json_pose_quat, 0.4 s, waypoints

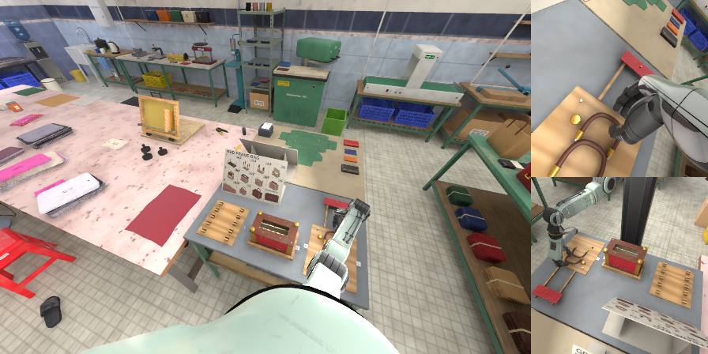R 694 -143 67, -33 -2 -95, 94 7 -33, 31, tips 20 31 149, 31 81 150, 8 81 149, -13 48 80. Base. Head 23 46. Camera 105 31 958, 64 27 -72, 39 -92 0
{"arm": {"position": [0.694, -0.143, 0.067], "rotation": [0.113, -0.671, -0.723, 0.121], "gripper": 0.031, "thumb": [0.020, 0.031, 0.149], "index": [0.031, 0.081, 0.150], "middle": [0.008, 0.081, 0.149], "ring": [-0.013, 0.048, 0.080]}, "base": [0.000, 0.000, 0.000], "head": [0.401, 0.798]}

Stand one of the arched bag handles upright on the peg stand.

{"arm": {"position": [0.693, -0.143, 0.030], "rotation": [0.114, -0.674, -0.720, 0.120], "gripper": 0.030, "index": [0.031, 0.082, 0.150]}}
